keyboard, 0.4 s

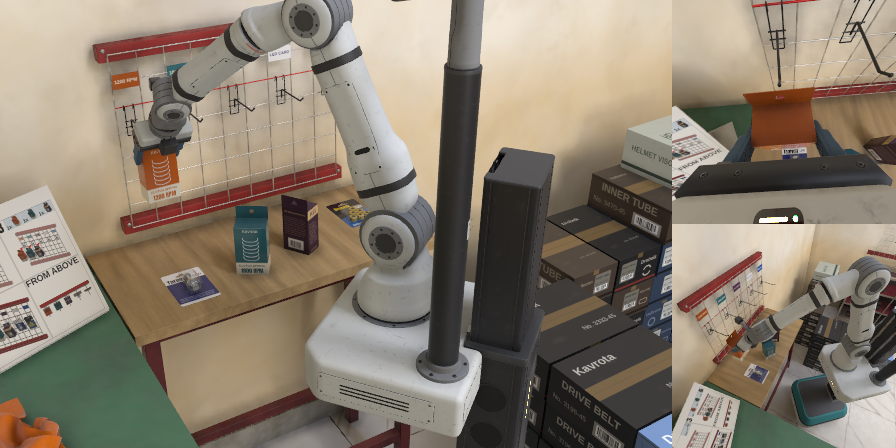R -393 704 1586, -33 77 55, 86 0 51, 74. Camera 1018, 0 48 87, 100 1 0

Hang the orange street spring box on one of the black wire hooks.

> a4 f1 w5 x8
